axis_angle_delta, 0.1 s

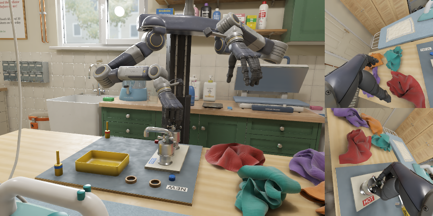R 396 -193 116, 0 0 -100, 97 26 0, 7, tips 14 31 124, 15 61 125, 7 44 68, -10 40 60, -21 39 54. L 546 -16 310, 0 0 -100, -100 0 0, 96, tips 15 12 123, 21 -106 124, 4 -106 125, -13 -107 122, -28 -104 102. Base. Camera 1223 -492 352, -94 28 -18, 28 96 3

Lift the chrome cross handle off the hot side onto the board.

right position: 0.0 0.0 1.4; gripper: 0.0; thumb: 0.3 2.0 -0.7; index: 0.4 -2.0 -0.8; middle: 0.0 0.0 -0.3; ring: 0.0 0.1 -0.3; little: 0.0 0.1 -0.2
left position: 0.0 0.0 0.0
base: 0.0 0.0 0.0
